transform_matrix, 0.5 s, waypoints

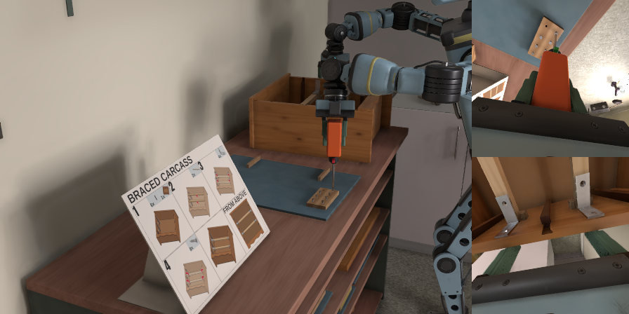R 571 -219 175, -1 0 -100, 100 -7 -1, 110. L 433 545 186, -7 35 -93, -99 -15 1, 42. Base. Camera 171 2102 750, 32 -88 -36, -94 -33 -2
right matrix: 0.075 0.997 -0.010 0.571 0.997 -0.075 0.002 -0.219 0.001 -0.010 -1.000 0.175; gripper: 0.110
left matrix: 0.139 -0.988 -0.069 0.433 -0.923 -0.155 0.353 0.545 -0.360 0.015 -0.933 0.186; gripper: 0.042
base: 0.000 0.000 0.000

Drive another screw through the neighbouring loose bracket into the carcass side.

right matrix: 0.079 0.997 -0.010 0.571 0.997 -0.079 0.006 -0.217 0.006 -0.010 -1.000 0.176
left matrix: 0.139 -0.988 -0.069 0.433 -0.923 -0.155 0.351 0.546 -0.357 0.015 -0.934 0.183; gripper: 0.032
base: 0.000 0.000 -0.001
